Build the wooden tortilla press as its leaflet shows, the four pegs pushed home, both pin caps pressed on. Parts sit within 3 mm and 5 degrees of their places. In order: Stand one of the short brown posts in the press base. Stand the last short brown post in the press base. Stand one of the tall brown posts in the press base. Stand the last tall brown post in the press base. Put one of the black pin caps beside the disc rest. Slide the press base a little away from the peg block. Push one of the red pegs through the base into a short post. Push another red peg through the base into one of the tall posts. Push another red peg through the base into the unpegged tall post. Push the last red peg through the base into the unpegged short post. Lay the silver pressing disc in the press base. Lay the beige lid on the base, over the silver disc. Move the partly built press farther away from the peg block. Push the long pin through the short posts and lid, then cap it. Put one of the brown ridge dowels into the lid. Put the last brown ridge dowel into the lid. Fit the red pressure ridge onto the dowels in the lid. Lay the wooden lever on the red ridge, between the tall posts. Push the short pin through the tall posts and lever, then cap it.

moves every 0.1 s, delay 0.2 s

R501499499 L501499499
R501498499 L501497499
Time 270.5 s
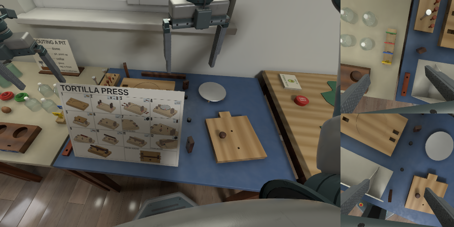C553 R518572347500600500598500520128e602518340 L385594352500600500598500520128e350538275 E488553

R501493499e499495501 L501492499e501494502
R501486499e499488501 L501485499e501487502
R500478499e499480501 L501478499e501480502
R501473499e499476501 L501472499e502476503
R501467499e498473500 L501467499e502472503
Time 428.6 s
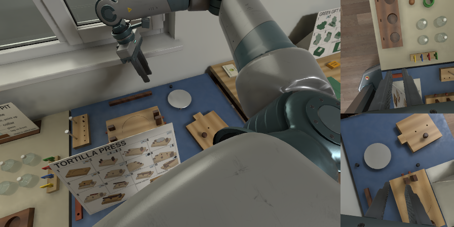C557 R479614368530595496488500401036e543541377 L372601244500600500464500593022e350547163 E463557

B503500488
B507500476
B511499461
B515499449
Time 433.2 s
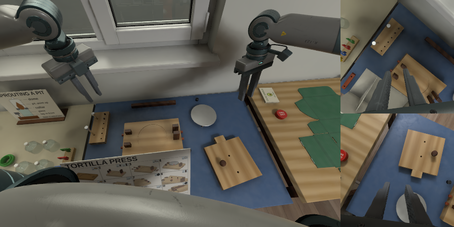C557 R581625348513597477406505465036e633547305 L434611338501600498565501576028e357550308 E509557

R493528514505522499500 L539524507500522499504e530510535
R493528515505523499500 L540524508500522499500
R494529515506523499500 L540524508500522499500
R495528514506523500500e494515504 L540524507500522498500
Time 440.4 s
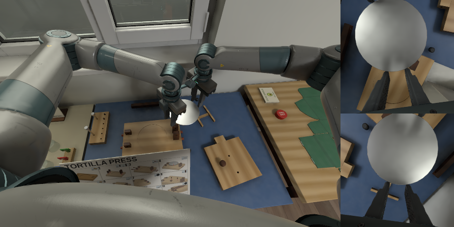C558 R531647358503600502438500578036e603563323 L498648332497600499561500421036e415567347 E509557

R441503475497495503500 L459501482502493498500
R443511474497495503500 L460509482502494498500
R447521475497495503500 L464519483502494498500
R452529475498496503500 L468527485502494498500
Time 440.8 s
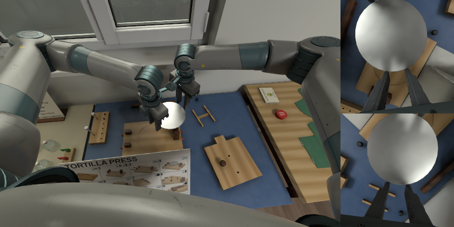C557 R513646352503600502433500574036e589563328 L481647324498600498566500425036e399568341 E509557

R459537476498496503500 L474535486
R466542476498497502500 L480539487503496498500
R474545476 L488542488503496498500e485526483
R480543478498498503500 L493542490
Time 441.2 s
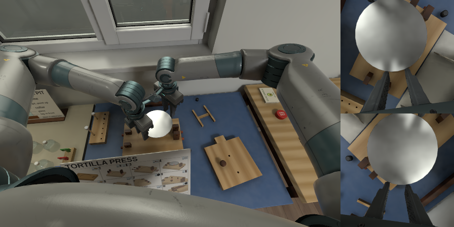C557 R499657346503600502429500571036e577572329 L469657317498600498569500428036e388576333 E509557

R487535480498499503500 L499534493
R491525483 L503524497
R493514487 L505512501
hold
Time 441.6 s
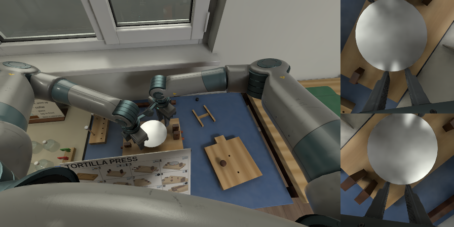C557 R494671342503600502428501570036e573581328 L465672311498600498571500429036e386584329 E509557

hold
hold
hold
R494500492 L506498506
R494501492 L506499506
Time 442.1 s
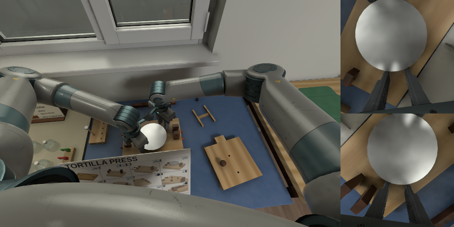C557 R494674341503600502428501570036e573582327 L464674311498600498571500429036e386585329 E509557

R494503492 L506500506
R494504492 L506502506
R495505492 L506503506
R495504492 L506503506
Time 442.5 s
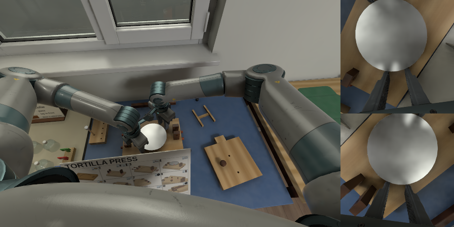C557 R494675341503600502428501570036e572583327 L464675311498600498571500429036e386586329 E509557

R494504492 L506502506
hold
R494501492 L506499506
hold
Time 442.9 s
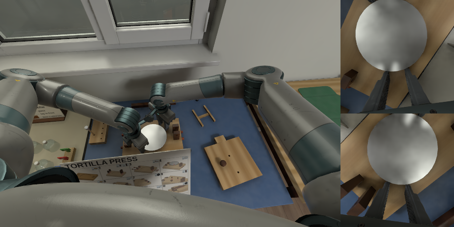C557 R494677341503600502428501570036e572584327 L464677311498600498571500429035e386587328 E509557

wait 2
R495499493 L505499505
L504499505
R497498495 L503499503
R499498497 L501499501
R500498498 L500499500
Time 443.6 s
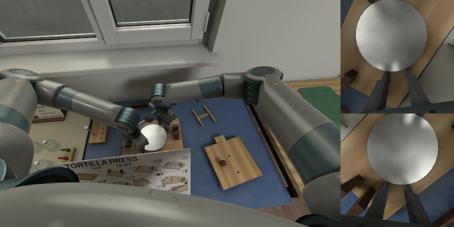C557 R494677341502600502428500570036e572584327 L464677311498600498571500429035e386587328 E509557

R502499500 L498499498
R503499501
L498499497
hold
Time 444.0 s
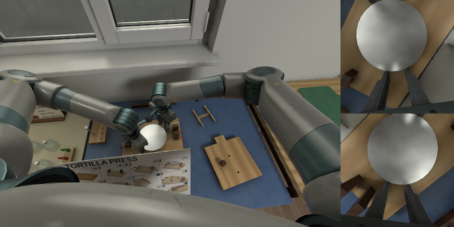C557 R494677341501600500428500570036e573584327 L464677311500600500571500430035e384587327 E509557

hold
hold
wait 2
R502499499 L502499499
hold
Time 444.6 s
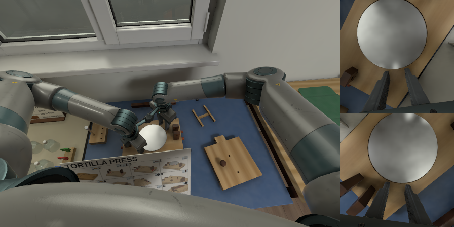C557 R494677341501600500428500570036e574584327 L464677310500600500572500430035e384587327 E509557

hold
hold
hold
R501493499 L500494498
R501485499e501489503 L500487498
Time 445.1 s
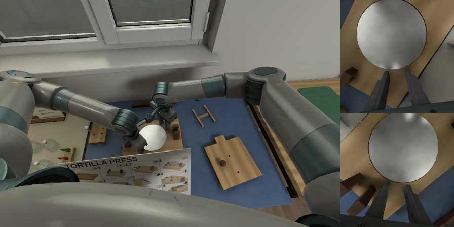C557 R495677341501600500428500570036e574584327 L464677310500600500572500430035e384587327 E509557

R501473500500498501500e504481505 L499476500
R502462500500496501500 L497467503
R506454499500492501500 L490461510
R512451496501488501500 L483457517500501501500e479462497
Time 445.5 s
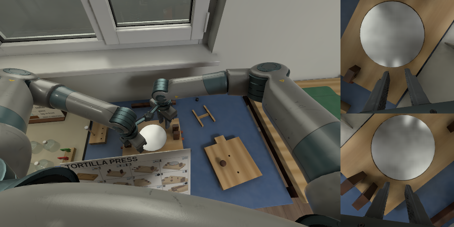C557 R495669342500600500427500568036e576579328 L463670310500600500572500430035e383583327 E509557

R524457488500483500500 L475456524e471456490
R535466479500480500508 L470455528e467455483
R547481471499478500500 L467455530500500501500e465458477
R553494465499479500500 L466454531501499501500e468462474
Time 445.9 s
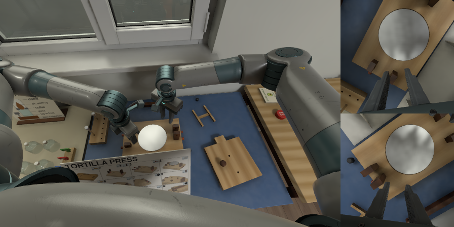C557 R502654338499600501415499553040e585568329 L455655318500600500571501430035e373569324 E509557

R556504463499479500500 L466454531e471465473
R557510462498480499500 L466455531501499501500
R556514462498480499500 L466455531
R556516462498480499500e549503475 L466455530
